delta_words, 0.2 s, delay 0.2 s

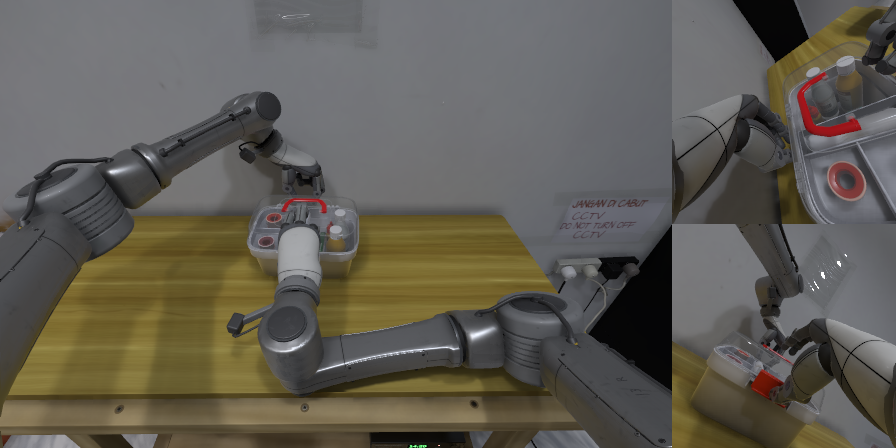R -70 405 479, 1 58 81, 1 -81 58, 69, tips 13 18 136, 26 103 136, 7 103 135, -11 43 72. L -75 430 655, 0 100 0, -99 0 -17, 8, tips 17 -38 134, 26 -63 136, 7 -63 135, -11 -44 69. Base. Head 5 37. Camera 1275, 0 60 80, 100 0 0

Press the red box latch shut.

R right 16 up 13 near 44 tipnear 2 open 22t497479498i500500500m500500500r500500501 L left 1 up 49 away 7 tipaway 0 open 14t499508500i500492500m500491500r500500502 B500500500 E500500
